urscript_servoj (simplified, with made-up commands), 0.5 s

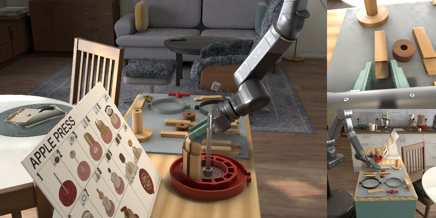R joints 10 54 90 110 32 -138, 658 33 26, 72 38 -58, 47 -88 0, 33. Torso joints 506. Base. Camera 33 1027 561, 56 -75 -36, -80 -59 -1
servoj([0.1691, 0.9442, 1.5732, 1.9169, 0.5574, -2.4017])
rq_move(179)
set_torso([0.506])
set_base([0.000, 0.000, 0.0000])

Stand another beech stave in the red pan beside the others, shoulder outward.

servoj([0.1696, 0.9457, 1.5722, 1.9175, 0.5581, -2.4015])
rq_move(255)
